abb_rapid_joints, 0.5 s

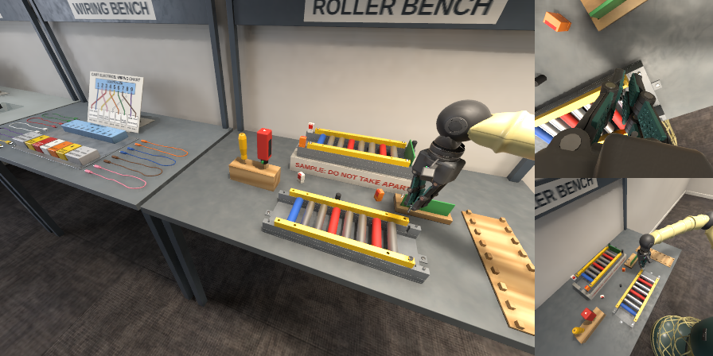R joints 118 57 70 113 105 88 -74, 665 -271 127, 0 -1 -100, -79 -62 0, 10. Torso joints 529. Base. Camera 134 22 542, 77 20 -61, 25 -97 0
MoveAbsJ [118.0,56.5,70.5,113.3,105.4,88.4,-74.2], vmax, fine, tool0;
g_MoveTo 9.9;
Set_torso [529.5];
Set_base [0.0,0.0,0.0];

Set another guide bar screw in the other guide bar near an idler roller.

MoveAbsJ [117.6,56.6,70.3,113.9,105.4,87.8,-73.7], vmax, fine, tool0;
g_MoveTo 8.0;
Set_base [-0.1,0.0,0.0];
